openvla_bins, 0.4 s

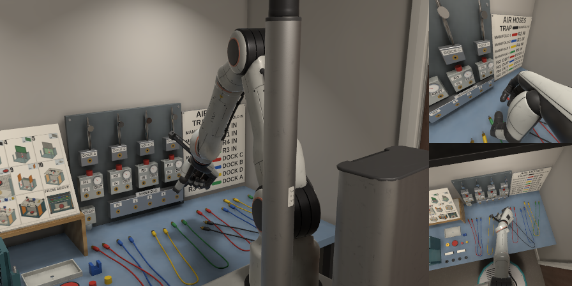R -117 162 1539, -50 77 40, 39 -21 90, 16, tips 24 39 154, 25 90 156, 9 62 105, -14 57 94, -30 55 85. Base. Camera 689, -1 -97 -25

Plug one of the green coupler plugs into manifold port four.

132 186 153 130 152 132 22 128 131 128 128 130 129 128 128 127 127 128 128 127 128 128 128 128 128
